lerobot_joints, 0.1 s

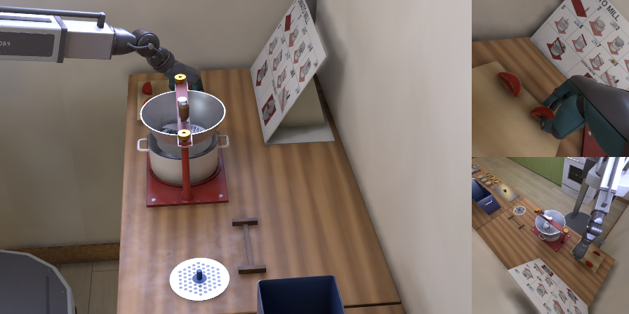R joints -14 75 108 -11 -38 18, 712 155 37, 1 0 -100, 100 4 1, 20, tips 14 27 122, 24 63 123, 6 63 124, -8 30 75, -18 31 67. Torso joints 693. Base. Camera 461 -1678 1142, 17 80 -58, 98 -21 0
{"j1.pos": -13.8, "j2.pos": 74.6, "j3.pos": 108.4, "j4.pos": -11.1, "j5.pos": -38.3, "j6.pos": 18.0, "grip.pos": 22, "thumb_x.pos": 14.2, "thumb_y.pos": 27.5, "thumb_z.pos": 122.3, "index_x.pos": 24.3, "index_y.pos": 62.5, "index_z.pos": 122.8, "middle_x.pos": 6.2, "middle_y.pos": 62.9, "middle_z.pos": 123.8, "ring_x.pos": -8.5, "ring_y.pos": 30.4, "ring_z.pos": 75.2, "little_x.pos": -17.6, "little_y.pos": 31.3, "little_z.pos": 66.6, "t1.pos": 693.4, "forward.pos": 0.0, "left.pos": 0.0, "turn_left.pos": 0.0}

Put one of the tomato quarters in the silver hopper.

{"j1.pos": -13.9, "j2.pos": 77.4, "j3.pos": 98.9, "j4.pos": -11.8, "j5.pos": -41.1, "j6.pos": 19.6, "grip.pos": 6, "thumb_x.pos": 15.1, "thumb_y.pos": 36.6, "thumb_z.pos": 119.8, "index_x.pos": 23.4, "index_y.pos": 58.1, "index_z.pos": 121.7, "middle_x.pos": 6.0, "middle_y.pos": 57.1, "middle_z.pos": 121.8, "ring_x.pos": -8.5, "ring_y.pos": 29.4, "ring_z.pos": 71.1, "little_x.pos": -16.7, "little_y.pos": 30.7, "little_z.pos": 63.7, "t1.pos": 693.6, "forward.pos": 0.1, "left.pos": -0.1, "turn_left.pos": 0.0}
